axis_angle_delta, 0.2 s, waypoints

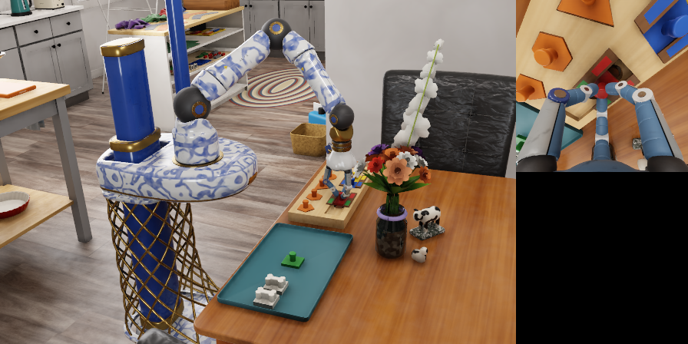R 478 148 792, 0 0 -100, 97 23 0, 13, tips 0 -14 145, 13 7 145, -12 7 146. Base. Camera 943 -1432 1604, -39 83 -41, 91 40 -6

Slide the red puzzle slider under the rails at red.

position: -0.1 2.3 0.0; rotation: 0.99 -0.15 -0.03 0.2; gripper: 0.0; thumb: 0.0 -0.1 0.0; index: 0.1 0.0 0.0; middle: 0.0 0.1 0.0
base: 0.0 0.0 0.0
